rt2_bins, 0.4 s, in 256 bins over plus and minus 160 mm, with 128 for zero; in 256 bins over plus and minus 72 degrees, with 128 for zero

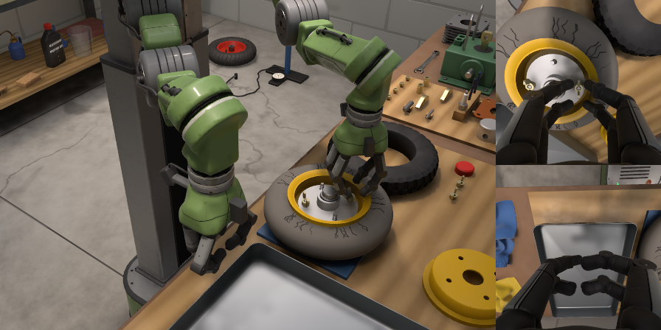R 426 -465 977, 1 0 -100, 1 100 0, 0, tips 0 0 147, 18 11 108, -18 11 108, -18 -11 108. L 490 -125 918, 0 1 -100, 71 71 0, 14, tips 19 15 146, 18 -15 147, -18 -15 146, -18 15 147. Base. Camera 770 -876 1566, -45 65 -61, 82 57 0

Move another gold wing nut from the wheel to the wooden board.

0 128 128 128 128 128 128 255 128 128 128 128 128 128 128 128 128 128 128 128 128 128 119 128 128 128 226 128 128 128 128 128 128 128 128 128 128 128 128 128 128 128
